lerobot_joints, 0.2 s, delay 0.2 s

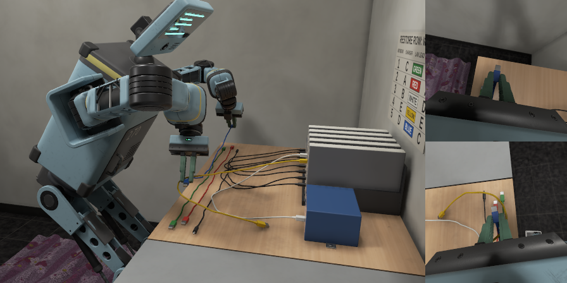R joints 145 37 -115 136 -88 104 -5, 369 -258 108, 9 -56 -82, -99 -16 0, 13. L joints 146 73 -118 138 -107 112 -31, 364 425 109, 2 58 -82, 100 -4 0, 13. Torso joints 334. Base. Camera 684 -1250 509, -23 94 -27, 97 24 1
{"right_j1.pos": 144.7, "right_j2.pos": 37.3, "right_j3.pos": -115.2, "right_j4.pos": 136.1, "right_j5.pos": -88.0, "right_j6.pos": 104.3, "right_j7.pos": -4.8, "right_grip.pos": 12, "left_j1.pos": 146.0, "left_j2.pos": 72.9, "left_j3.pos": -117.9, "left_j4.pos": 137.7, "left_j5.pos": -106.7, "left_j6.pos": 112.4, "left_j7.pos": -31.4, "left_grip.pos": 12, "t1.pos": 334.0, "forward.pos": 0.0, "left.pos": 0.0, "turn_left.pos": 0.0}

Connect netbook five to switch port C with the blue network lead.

{"right_j1.pos": 149.7, "right_j2.pos": 40.8, "right_j3.pos": -112.8, "right_j4.pos": 140.9, "right_j5.pos": -94.3, "right_j6.pos": 103.3, "right_j7.pos": -25.2, "right_grip.pos": 0, "left_j1.pos": 148.5, "left_j2.pos": 56.8, "left_j3.pos": -113.3, "left_j4.pos": 141.3, "left_j5.pos": -101.0, "left_j6.pos": 108.7, "left_j7.pos": -35.0, "left_grip.pos": 0, "t1.pos": 333.6, "forward.pos": -0.1, "left.pos": 0.0, "turn_left.pos": 0.0}
